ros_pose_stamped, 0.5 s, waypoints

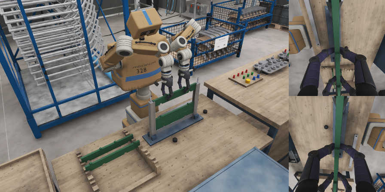R 410 -72 1028, 6 0 -100, -100 0 -6, 6, tips 0 -10 145, 0 13 146. L 410 59 1028, 7 0 -100, 100 0 7, 6, tips 0 11 145, 0 -12 146. Base. Camera 1248 -717 1779, -71 41 -57, 53 85 -5
right_pose: {position: {x: 0.4103, y: -0.0718, z: 1.0281}, orientation: {x: -0.707, y: 0.706, z: -0.022, w: 0.023}}
right_gripper: {position: 0.0061}
right_thumb: {thumb_x: 0.0000, thumb_y: -0.0099, thumb_z: 0.1451}
right_index: {index_x: 0.0000, index_y: 0.0128, index_z: 0.1460}
left_pose: {position: {x: 0.4097, y: 0.0588, z: 1.0281}, orientation: {x: 0.707, y: 0.706, z: 0.024, w: 0.027}}
left_gripper: {position: 0.0062}
left_thumb: {thumb_x: 0.0000, thumb_y: 0.0110, thumb_z: 0.1449}
left_index: {index_x: 0.0000, index_y: -0.0118, index_z: 0.1458}
base: {forward: 0.0000, left: 0.0000, turn_left: 0.000}

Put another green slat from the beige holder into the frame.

right_pose: {position: {x: 0.4109, y: -0.0718, z: 0.9435}, orientation: {x: -0.707, y: 0.707, z: -0.025, w: 0.023}}
right_gripper: {position: 0.0000}
right_thumb: {thumb_x: 0.0000, thumb_y: 0.0036, thumb_z: 0.1385}
right_index: {index_x: 0.0000, index_y: -0.0132, index_z: 0.1320}
left_pose: {position: {x: 0.4096, y: 0.0585, z: 0.9433}, orientation: {x: 0.707, y: 0.706, z: 0.025, w: 0.026}}
left_gripper: {position: 0.0000}
left_thumb: {thumb_x: 0.0000, thumb_y: -0.0036, thumb_z: 0.1379}
left_index: {index_x: 0.0000, index_y: 0.0111, index_z: 0.1336}
base: {forward: 0.0001, left: 0.0006, turn_left: 0.000}
